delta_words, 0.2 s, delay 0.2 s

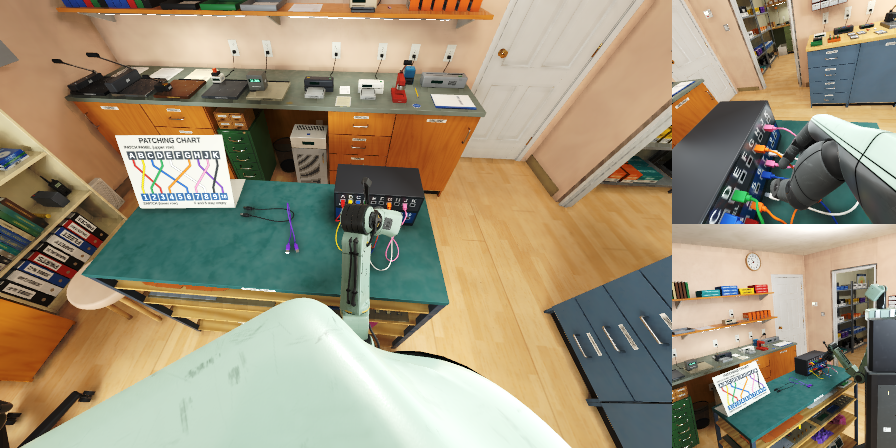R 149 598 505, -12 71 70, 96 25 -10, 9, tips 20 37 149, 21 75 150, 8 53 90, -14 49 80. Base. Head 59 52. Camera 1606, 0 79 62, 100 0 0

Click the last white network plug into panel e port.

R left 13 down 25 away 7 cw 1 tipright 14 open 1t500500500i500501500m500500500r500500500
